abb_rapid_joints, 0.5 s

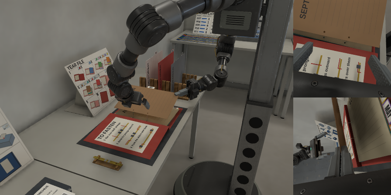R joints 8 16 -98 83 48 1 102, 294 72 104, 67 72 -18, 0 -25 -97, 0. L joints 67 59 -122 86 -17 31 -149, 415 338 145, -1 -70 -71, -100 1 0, 110. Torso joints 915. Base. Camera -40 1306 690, 35 -83 -43, -92 -39 1
T_ROB_R: MoveAbsJ [8.0,15.6,-98.2,82.8,48.0,0.6,101.7], vmax, fine, tool0;
T_ROB_R: g_MoveTo 0.3;
T_ROB_L: MoveAbsJ [67.4,58.7,-121.7,86.3,-16.8,31.2,-148.9], vmax, fine, tool0;
T_ROB_L: g_MoveTo 110.0;
Set_torso [915.1];
Set_base [0.0,0.0,0.0];

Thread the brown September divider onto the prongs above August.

T_ROB_R: MoveAbsJ [7.2,14.0,-97.1,76.8,47.2,4.1,104.4], vmax, fine, tool0;
T_ROB_R: g_MoveTo 0.0;
Set_base [0.0,-0.1,0.0];
